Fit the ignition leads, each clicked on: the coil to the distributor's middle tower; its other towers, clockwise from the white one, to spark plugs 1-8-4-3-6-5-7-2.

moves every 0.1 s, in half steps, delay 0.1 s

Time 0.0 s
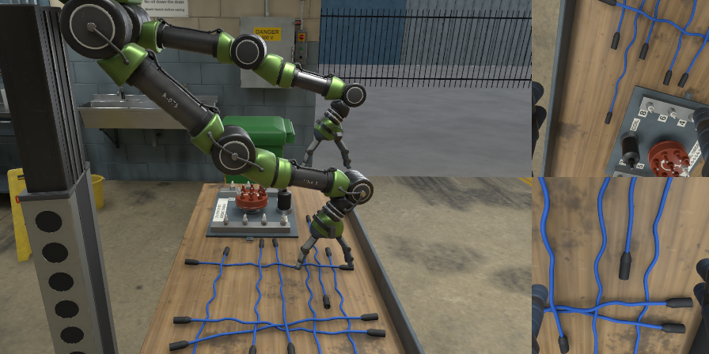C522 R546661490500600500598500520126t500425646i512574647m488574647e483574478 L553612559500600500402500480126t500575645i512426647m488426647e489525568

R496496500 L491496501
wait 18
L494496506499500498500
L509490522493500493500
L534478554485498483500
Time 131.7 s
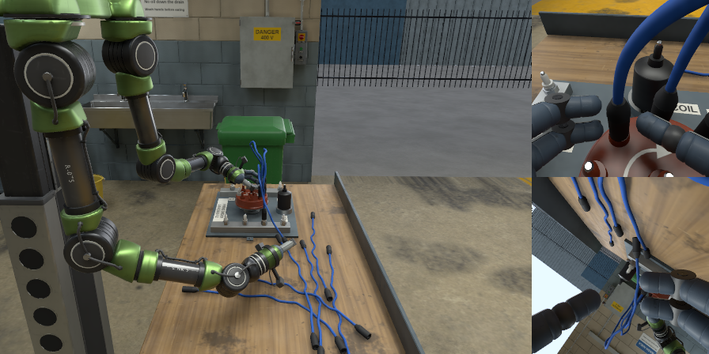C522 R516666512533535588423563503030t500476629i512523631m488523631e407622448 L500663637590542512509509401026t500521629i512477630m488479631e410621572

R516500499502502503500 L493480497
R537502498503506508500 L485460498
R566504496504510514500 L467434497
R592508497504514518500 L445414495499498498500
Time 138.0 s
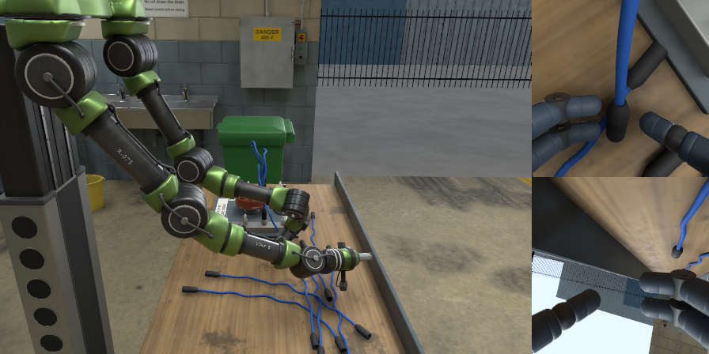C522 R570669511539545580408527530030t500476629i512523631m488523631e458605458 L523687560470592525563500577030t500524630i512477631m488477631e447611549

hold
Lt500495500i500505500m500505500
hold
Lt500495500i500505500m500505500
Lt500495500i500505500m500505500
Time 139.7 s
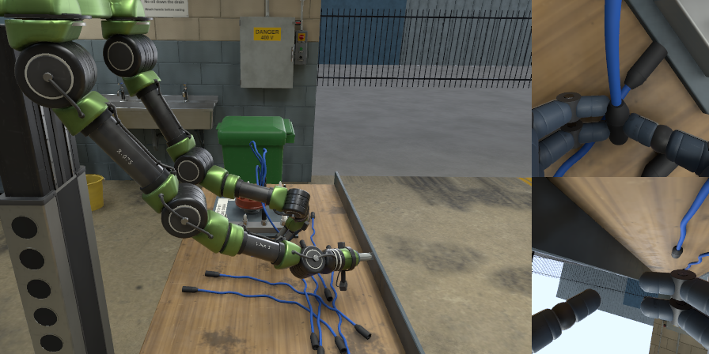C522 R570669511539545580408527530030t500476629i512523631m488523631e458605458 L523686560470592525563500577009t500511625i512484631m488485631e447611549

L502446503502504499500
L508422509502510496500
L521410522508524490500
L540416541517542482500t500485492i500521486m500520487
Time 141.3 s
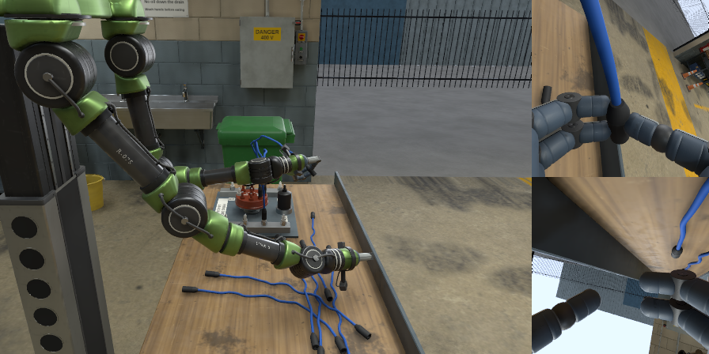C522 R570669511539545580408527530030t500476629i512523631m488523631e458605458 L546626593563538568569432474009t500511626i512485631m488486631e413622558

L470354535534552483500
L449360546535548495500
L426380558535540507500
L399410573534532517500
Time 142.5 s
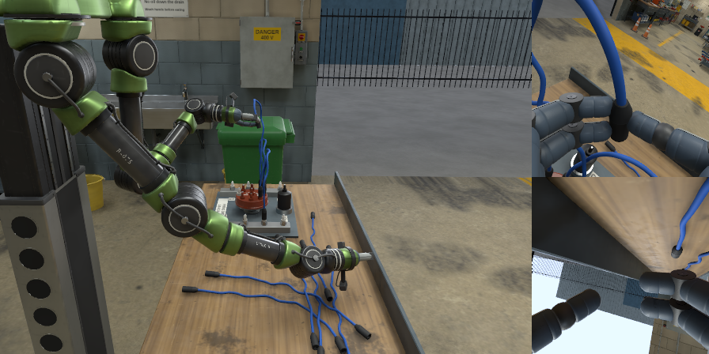C522 R570669511539545580408527530030t500476629i512523631m488523631e458605458 L494593624588530538546471416010t500513629i512486630m488486631e399622551

L393582586524512523500
L423602600519514519500
L450612609515514517500
L476620612513514513500
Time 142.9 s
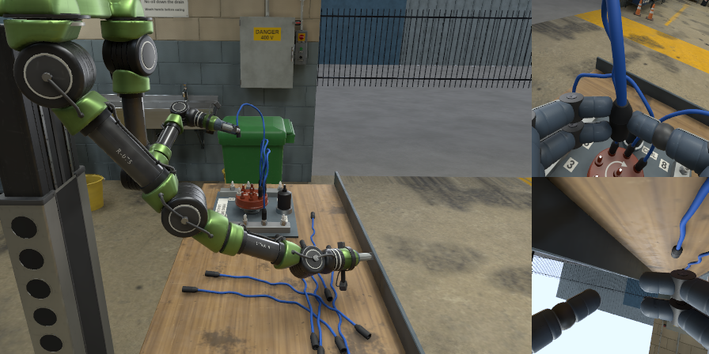C522 R570669511539545580408527530030t500476629i512523631m488523631e458605458 L476608638586536536542488410010t500513629i512487630m488486631e402622555

L493622610511512510500
L505624603510514508500
L513622596509514506500
L518620581508516505500t500482489m500520484
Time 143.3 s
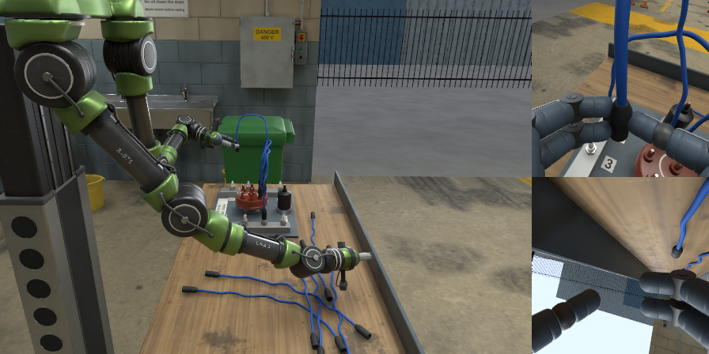C522 R570669511539546580408527530030t500476629i512523631m488523631e458605458 L475629657587538531535496406010t500513629i512487630m488486631e405621570

L525616567505514504500
L538610545502510503500
L546600528
L540582511
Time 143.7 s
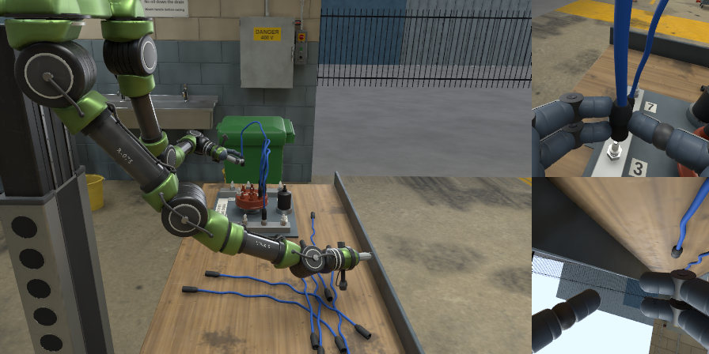C522 R570669511539546580408527530030t500476629i512523631m488523631e458605458 L480650669589539525527499404010t500513629i512487630m488486631e409617587

L528558504501500502500
L512532500
hold
hold
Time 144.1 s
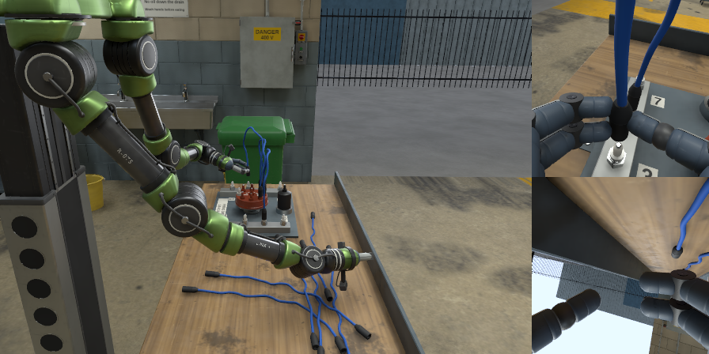C522 R570669511539546580408527530030t500476629i512523631m488523631e458605458 L485660670589539524526500404010t500513629i512487630m488486631e411615592

L498498497
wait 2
L499500498501500502500
L500506496503500505500i500518487
L500516496504500507500
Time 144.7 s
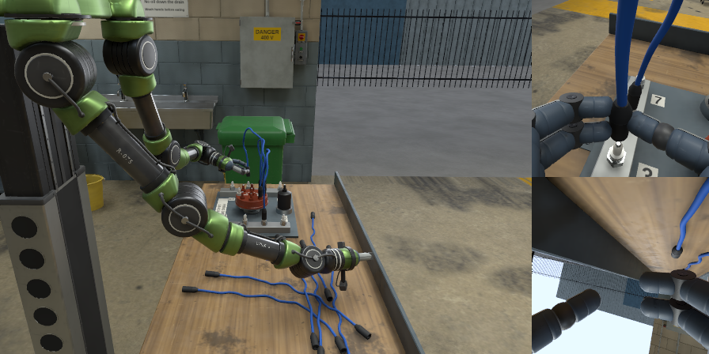C522 R570669511539546580408527530030t500476629i512523631m488523631e458605458 L485660670589539524527500404010t500513629i512487630m488486631e411615592

L499520494504500507500
L500522496503500505500
L498522497
L499522498
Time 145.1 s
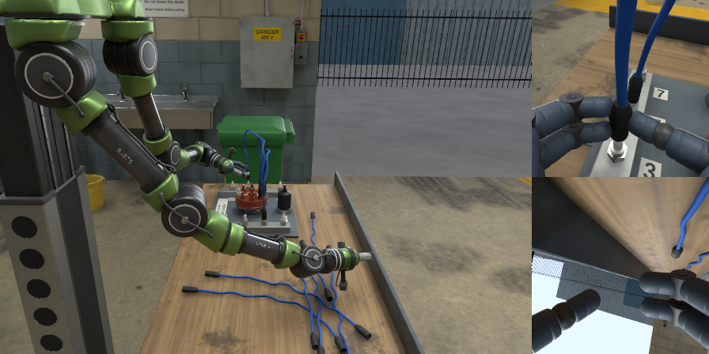C522 R570669511539546580408527530030t500476629i512523631m488523631e458605458 L486663669587542525526503404010t500513629i512487630m488486631e412615592

L497522499
L499522498
L499526498
L499532498
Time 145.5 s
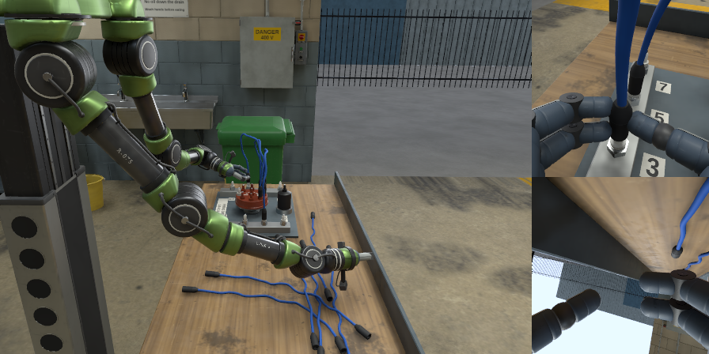C522 R570669511539546580408527530030t500476629i512523631m488523631e458605458 L486668669587542525526503404010t500513629i512487630m488486631e412615593

L499540498
L499542498
L501540497t500479483i500517491m500517490
L502530499498498504500
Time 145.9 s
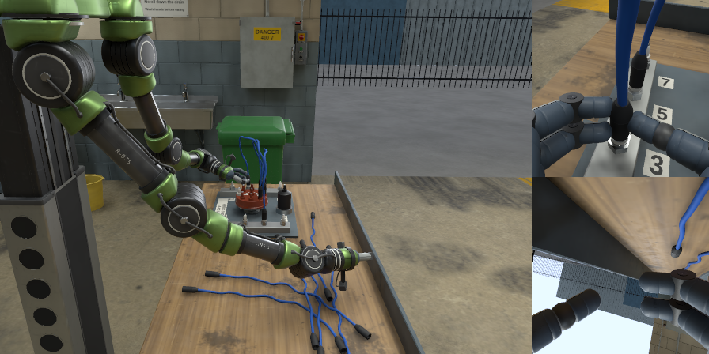C522 R569669511539545580408527530030t500476629i512523631m488523631e458604458 L485671669587541526526504404010t500514629i512487629m488487630e413613596

L501526497498498504500
L498520497
L498510497
L496502498
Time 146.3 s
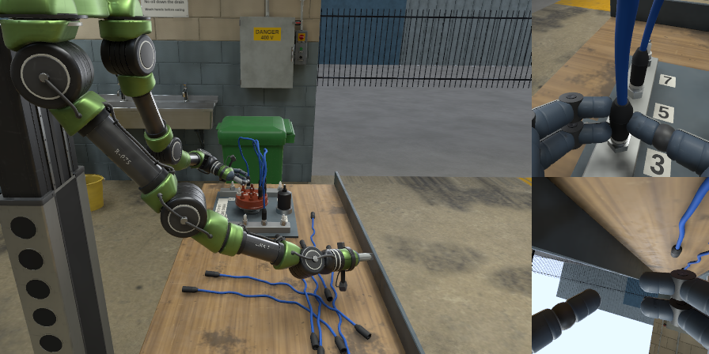C522 R569669510539545580408527530030t500476629i512523631m488523631e458604458 L486672670587542527527505404010t500513627i512486629m488486629e413613596

L496500498
hold
hold
hold
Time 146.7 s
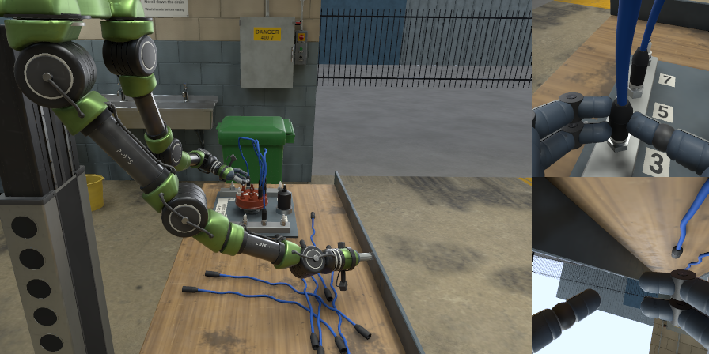C522 R570669511539546580408527530030t500476629i512523631m488523631e458605458 L486672670586543526527504404010t500513627i512486630m488486630e412614594

Lt500489493i500509495m500509495
Lt500501500i500501500m500501500
Lt500502500i500499500m500499500
Lt500502500i500498500m500497500
Lt500503500i500497500m500495500
Lt500505500i500495500m500494500
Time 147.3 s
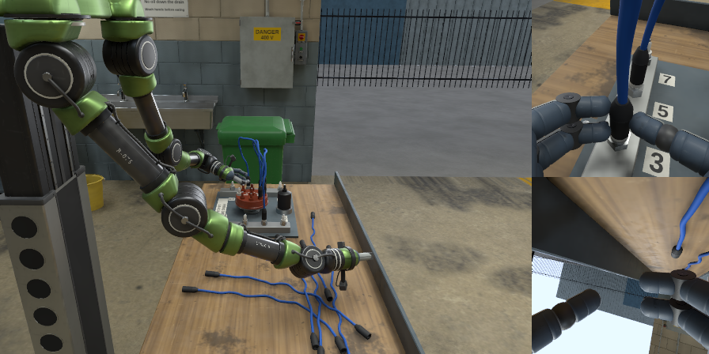C522 R570669511539546580408527530030t500476629i512523631m488523631e458605458 L485672670586543526527504404014t500516628i512484630m488485630e412614595

Lt500506501i500495500m500495500
hold
Lt500502501
Lt500501501
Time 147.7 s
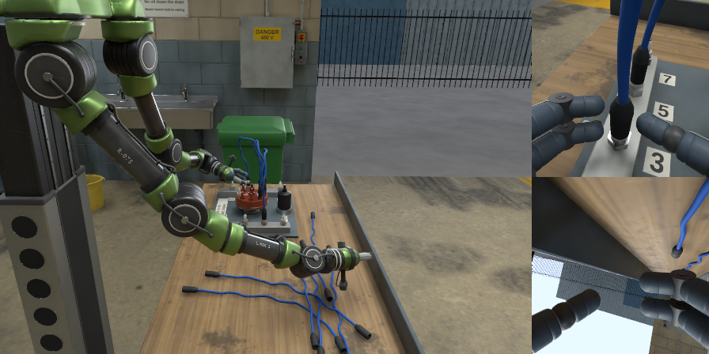C522 R570669511539546580408527530030t500476629i512523631m488523631e458605458 L485672670587543526527504404025t500522629i512479630m488480630e412614595

L496490498
L493476497
L481456493
L465432489
L444408490498496497500
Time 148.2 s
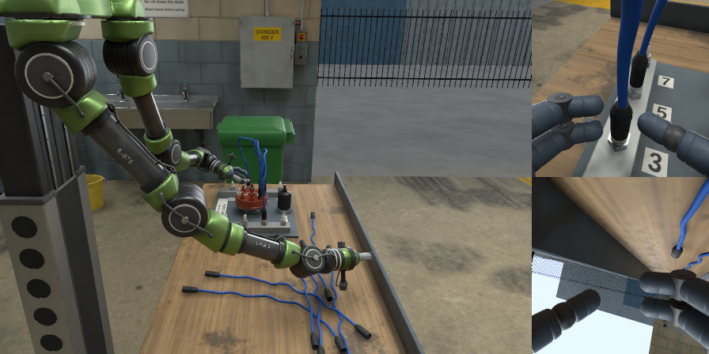C522 R570669511539546580408527530030t500476629i512523631m488523631e458605458 L485669669586543526527504404026t500522629i512479630m488479630e412615593

L428384498497488495500
L422370518491474489500
L430364546481458481500
L441362568472444470500
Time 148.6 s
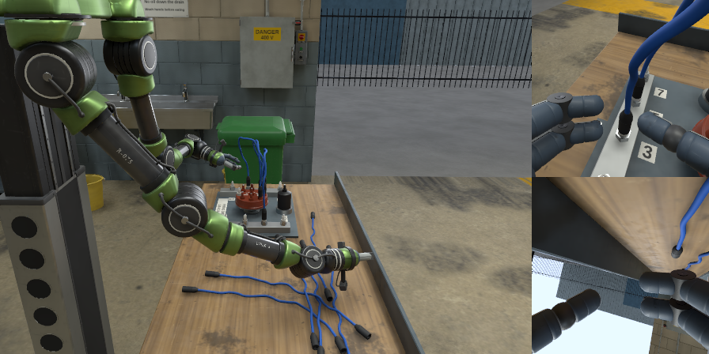C522 R570669511539545580408527530030t500476629i512523631m488523631e458605458 L474651669585542531533501406026t500522629i512479630m488479630e407618584

L447360578464438461500
L454354574459440453500
L467348563456442445500
L496344547458446437500
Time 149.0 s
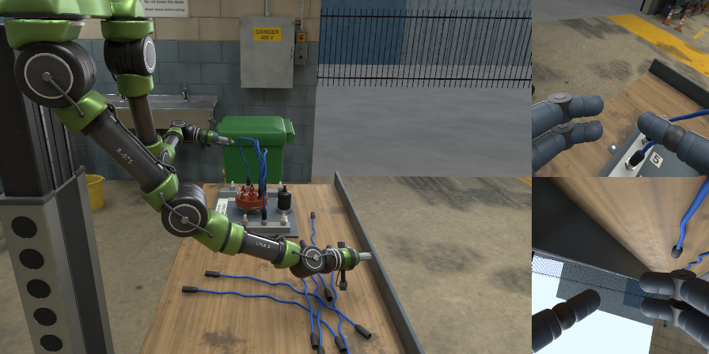C522 R570669511539546580408527530030t500476629i512523631m488523631e458605458 L464627682579534551560475424026t500522629i512479630m488479630e404619581

L539348528461452435500
L582364503467456436500
L614386478473460441500
L632414451479462452500
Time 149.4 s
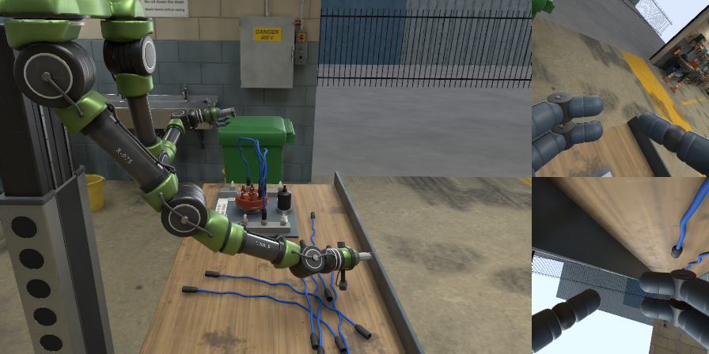C522 R570669511539546580408527530030t500476629i512523631m488523631e458605458 L468601689571521567563438453026t500522629i512479630m488479630e406620577

L636436427484464463500
L627454409486464471500
L612464399488464477500
L591476401483462480500
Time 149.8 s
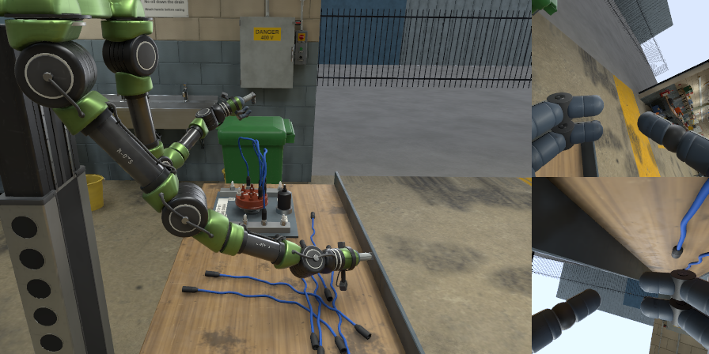C522 R570669511539546580408527530030t500476629i512523631m488523631e458605458 L491588679559513580553419474026t500522629i512479630m488479630e409621567

L572488408477460482500
L557500417468456482500
L549516427457454484500
L547534435447454491500
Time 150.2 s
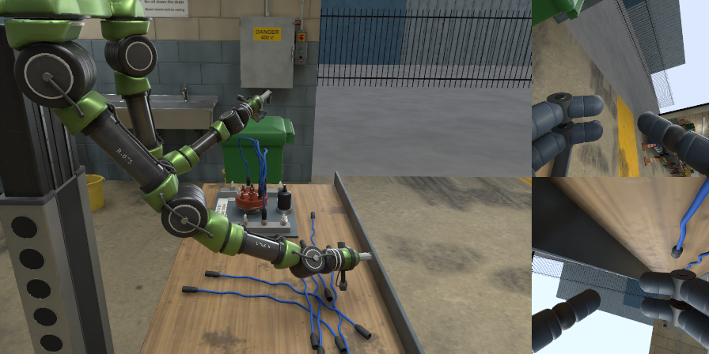C522 R570669511539546580408527530030t500476629i512523631m488523631e458605458 L505586664541518589547412497026t500522629i512479630m488479630e411622564

L549548439437454494500
L557560436427456501500
L567570430421460505500
L577580419416466513500
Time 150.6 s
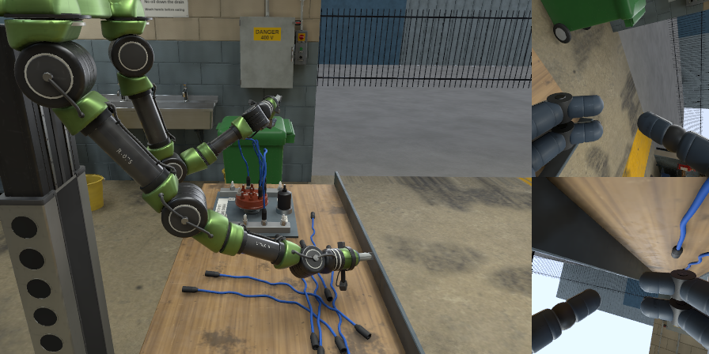C522 R570669511539546580408527530030t500476629i512523631m488523631e458605458 L514594653518548586537416539026t500522629i512479630m488479630e425619567

L584588412414472516500
L585596406415478518500
L584604408417480519500
L573612409419480518500
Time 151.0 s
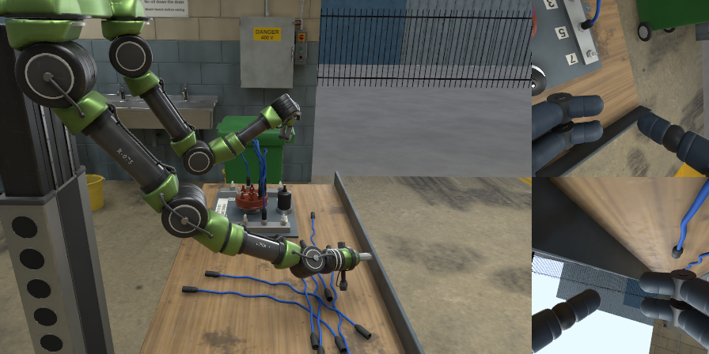C522 R570669511539546580408527530030t500476629i512523631m488523631e458605458 L528610638500584554532449580026t500522629i512479630m488479630e448610571

L563616416421476517500
L546614426425474516500
L528604440436472514500
L514584454448474511500
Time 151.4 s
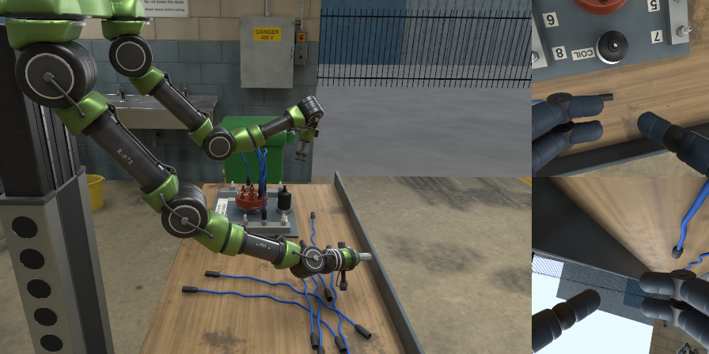C522 R570669511539546580408527530030t500476629i512523631m488523631e458605458 L540631622485598509523494597026t500522629i512479630m488479630e464598576

L502562466462478507500
L498538478476484503500
L495520489
L497506495496496500500
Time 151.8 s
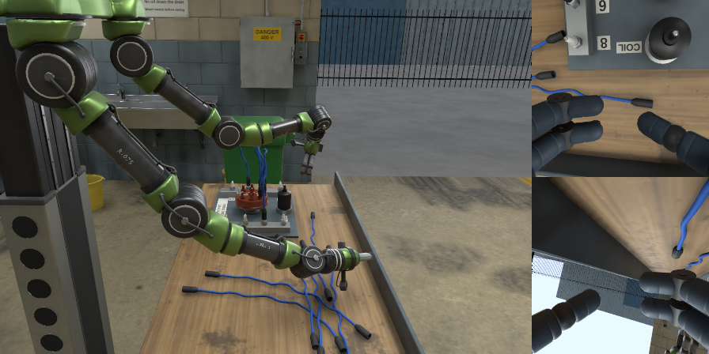C522 R570669511539546580408527530030t500476629i512523631m488523631e457605458 L542644615480596481509521597026t500522629i512479630m488479630e469591580

hold
hold
hold
R496492498e506492501 L499492498
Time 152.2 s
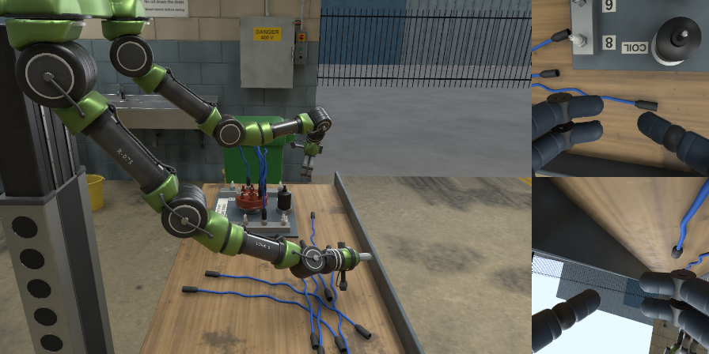C522 R570669511539546580408527530030t500476629i512523631m488523631e458605458 L542645614480596479507523597026t500522629i512479630m488479630e470590581

R496480498e506480501 L499480498e504480500
R496462498e504464500 L499462498e504464500
R496444498e499456498 L496444498e503452501
R496434498e494454499 L496436498e504446500
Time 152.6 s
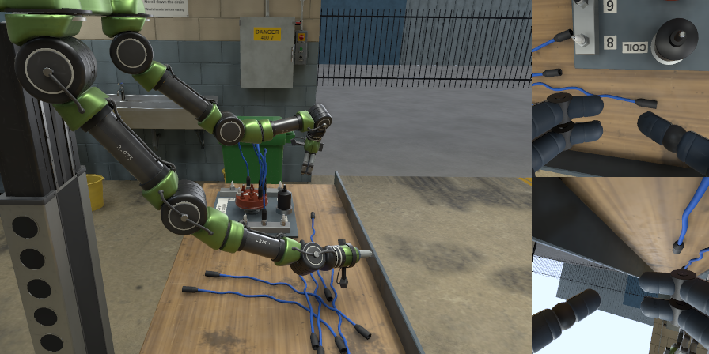C522 R570665511539546580408527530030t500476629i512523631m488523631e457603458 L543641615480596479507523597026t500522629i512479630m488479630e470588581

R495438496e497452499 L496440498e504446500
R495444496e502448499 L496446498e504446500
R496446498e506444501 L496450498e504444500
R496448498e508442502 L499450498e504444500
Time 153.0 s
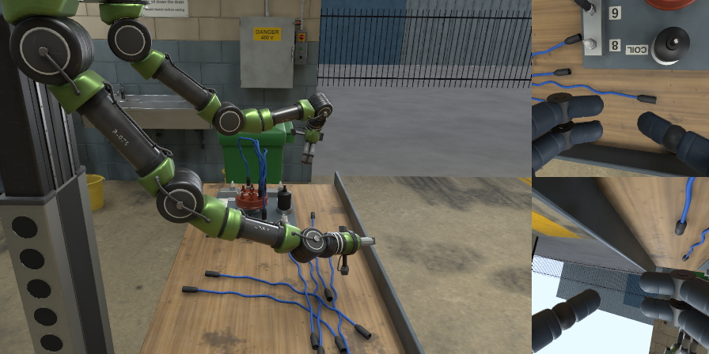C522 R570655511539546580408527530030t500476629i512523631m488523631e456595457 L542631615480596479507523597026t500522629i512479630m488479630e470580581

R497456499e517436504 L499458498e503444501
R496472498e518450503 Le503456501
L496488498
hold
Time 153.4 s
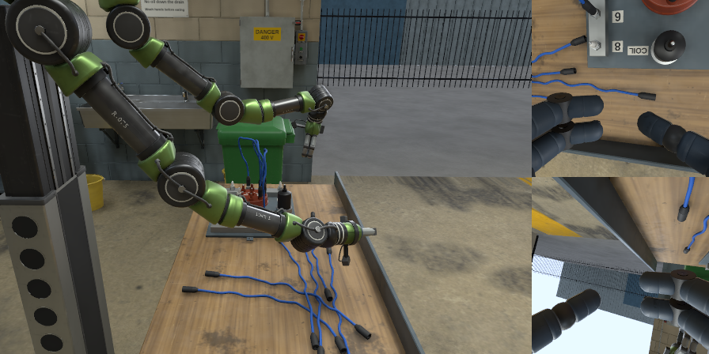C522 R570649511539546580408527530030t500476629i512523631m488523631e457586458 L542625615480596479507523597026t500522629i512479630m488479630e470571581

hold
hold
hold
hold
B501504500
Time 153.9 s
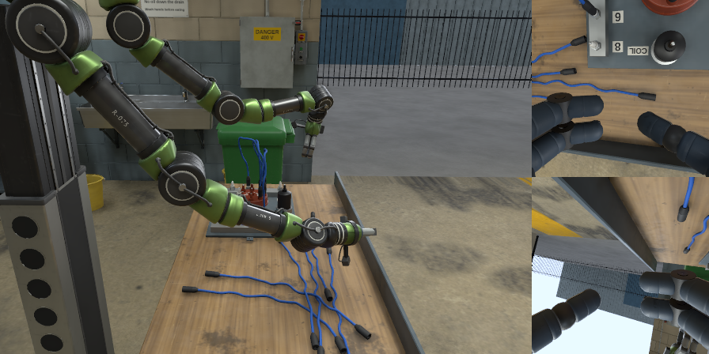C522 R570649511539546580408527530030t500476629i512523631m488523631e457585458 L542625615480596479507523597026t500522629i512479630m488479630e470570581

B502510500
B503519500
B504528499
B506536499
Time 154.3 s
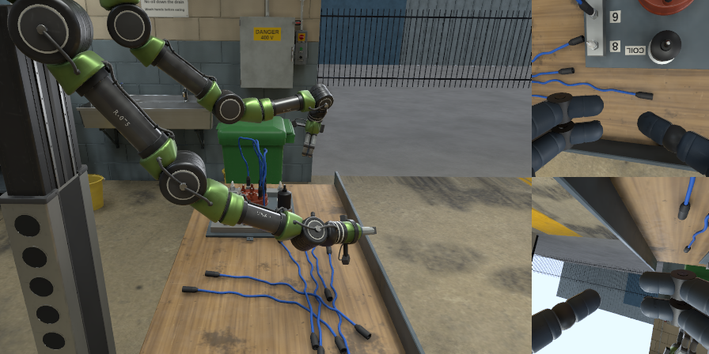C522 R570649514539545580408527530030t500476629i512523631m488523631e458585461 L543624617480596479507522597026t500522629i512479630m488479630e471570585

B507543499
B508549500
B508554499
B509557499
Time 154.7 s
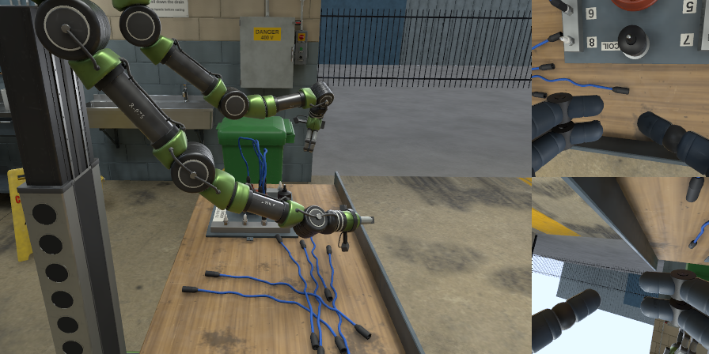C522 R573649532539545580408527530030t500476629i512523631m488523631e461585479 L546625635480596479507523597026t500522629i512479630m488479630e473570602

B510561499
B511563499
B511565499
B510564499
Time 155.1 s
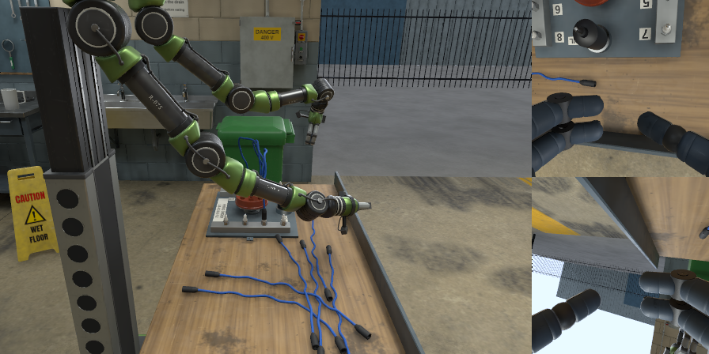C522 R577649556540545580409527530030t500476629i512523631m488523631e464585504 L550625660480596479508523597026t500522629i512479630m488479630e478570627

B510564499
B510561499
B509558499
B508552499
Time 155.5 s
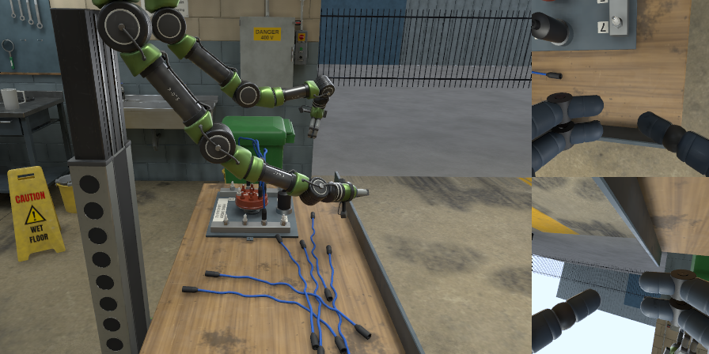C522 R581649583540546580409527530030t500476629i512523631m488523631e468585530 L555625687480596479508523597026t500522629i512479630m488479630e482570653

B508547499
B507541499
B506534499
B504526500
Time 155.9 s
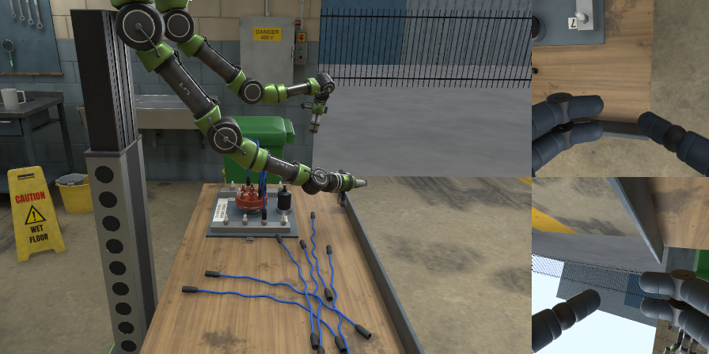C522 R585649603540546579409527531030t500476629i512523631m488523631e472585550 L558625707480596479508523597026t500522629i512479630m488479630e485571673

B503518500
B501510500
hold
hold
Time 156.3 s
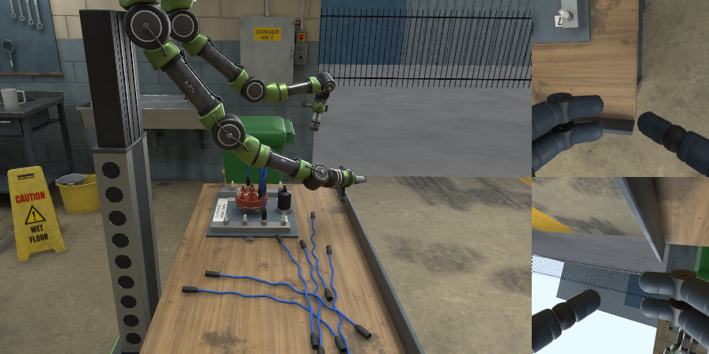C522 R586649611540546579409527531030t500476629i512523631m488523631e473585558 L560625715480596479508523597026t500522629i512479630m488479630e487571681

hold
hold
hold
hold
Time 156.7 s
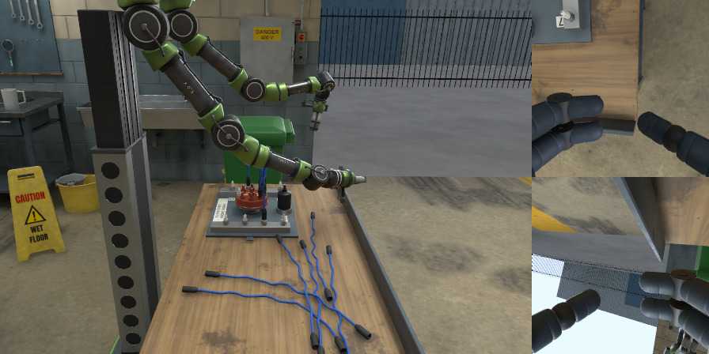C522 R586649610540545580409527531030t500476629i512523631m488523631e473585558 L560625714480596479509523597026t500522629i512479630m488479630e487570682

hold
hold
hold
hold
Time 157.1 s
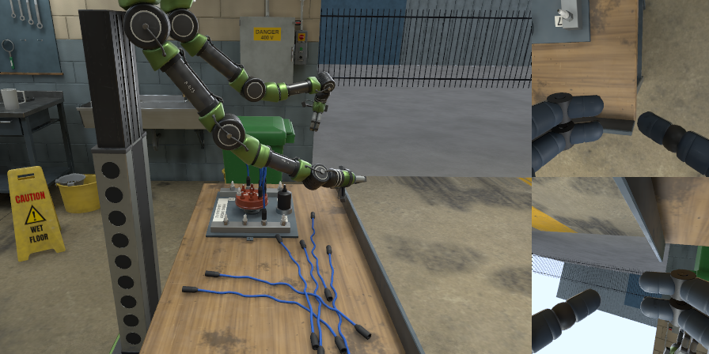C522 R586649611540546579409527531030t500476629i512523631m488523631e473585559 L560625715480596479508523597026t500522629i512479630m488479630e487570682

R486500490499498498500
R477506482497494499500
R458514467493488500500
R444520455490484499500
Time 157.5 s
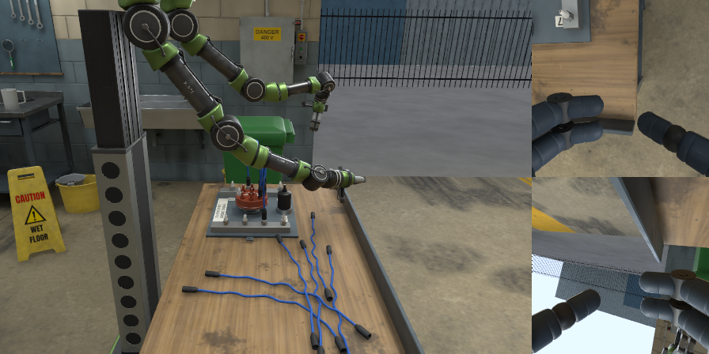C522 R584650610539546580408528529030t500476629i512523631m488523631e471586558 L560625715480596479508523597026t500522629i512479630m488479630e487570682

R423524442484478501500
R408526432480476503500
R396526424475474509500
R385526418470474512500
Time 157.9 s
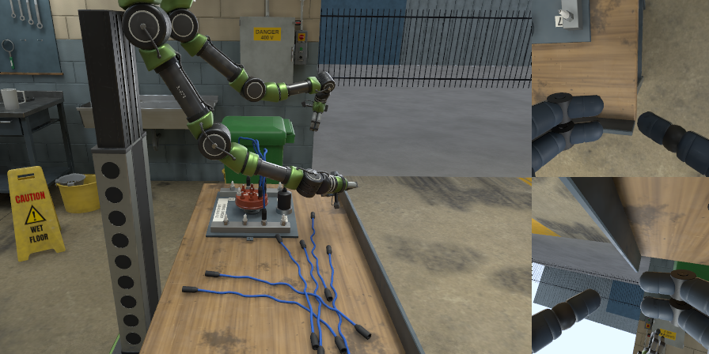C522 R573654601530553579406529516030t500476629i512523631m488523631e461592553 L560625715480596479508523597026t500522629i512479630m488479630e487570682

R375524413462472519500
R366522410457472522500
R360518408453472527500
R358514409450472529500
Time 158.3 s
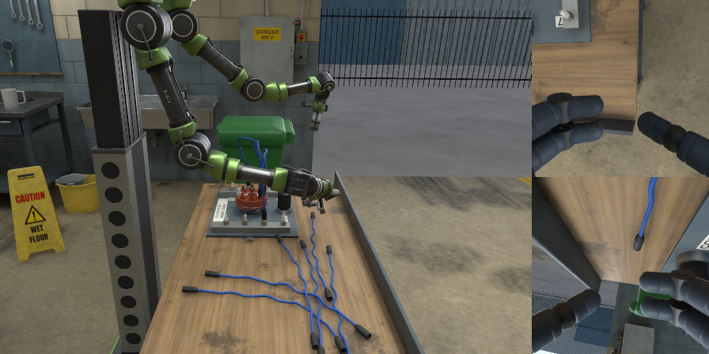C522 R552659587513570570403522496030t500476629i512523631m488523631e444599548 L560625714480596479508523597026t500522629i512479630m488479630e487570682

R358512409449472532500
R365518412449476532500
R399548436461482524500
R437578464476490515500
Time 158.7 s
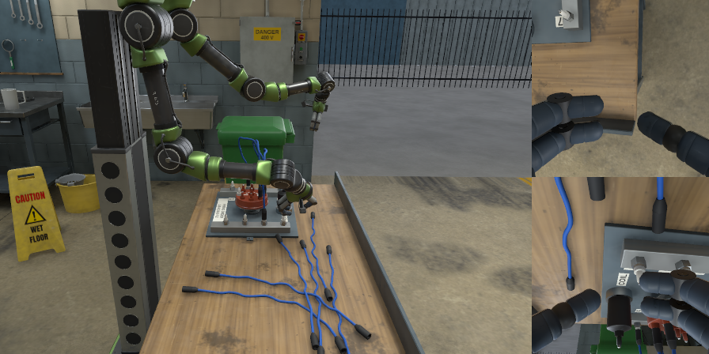C522 R528662570490588547403501477030t500476629i512523631m488523631e430602548 L560625714480596479508523597026t500522629i512479630m488479630e487570682

R469588489
R486572500
R495544503498498501500
hold
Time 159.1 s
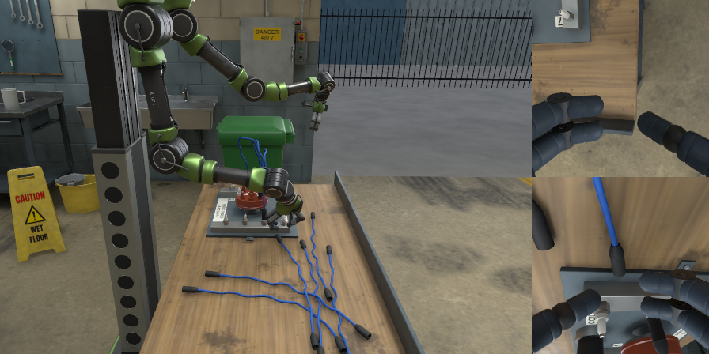C522 R519675566482591537404492474030t500476629i512523631m488523631e428602548 L560625714480596479508523597026t500522629i512479630m488479630e487570682

hold
hold
hold
R498516504503500501500
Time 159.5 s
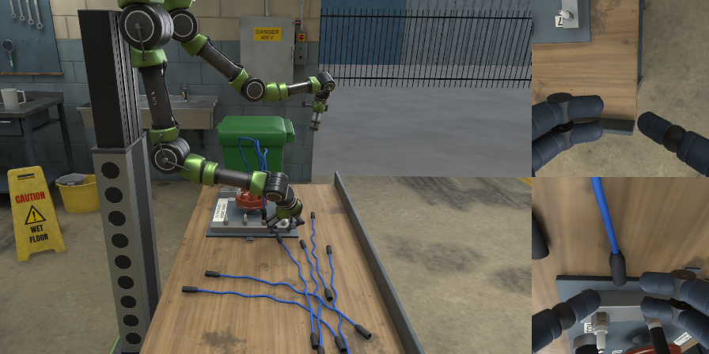C522 R519678566481591536404491473030t500476629i512523631m488523631e429602548 L560625714480596479508523597026t500522629i512479630m488479630e487570682

R499532510
R499544513506500501500
R498544515
R497540514
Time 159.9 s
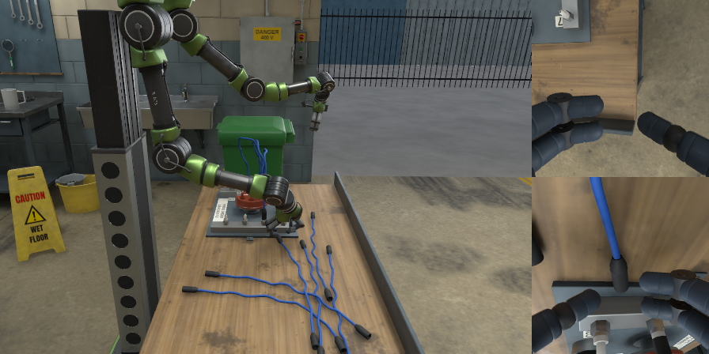C522 R519682568481591538404491473030t500476629i512523631m488523631e431601548 L560625714480596479508523597026t500522629i512479630m488479630e487570682

R494536513502500499500
R493532511
R492526510
R494518506
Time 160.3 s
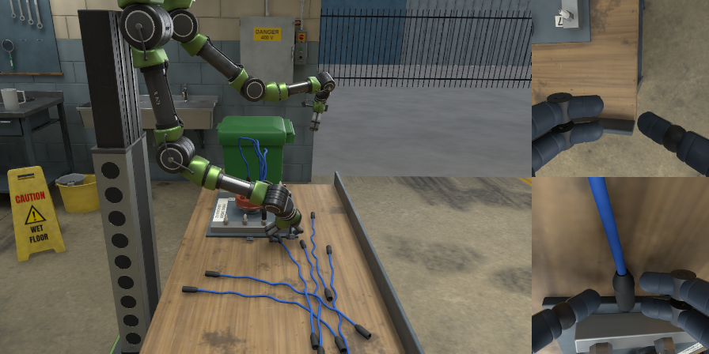C522 R519689570481590539404491473030t500476629i512523631m488523631e433601548 L560625714480596479508523597026t500522629i512479630m488479630e487570682

hold
hold
hold
Rt500503501i500496501m500495500
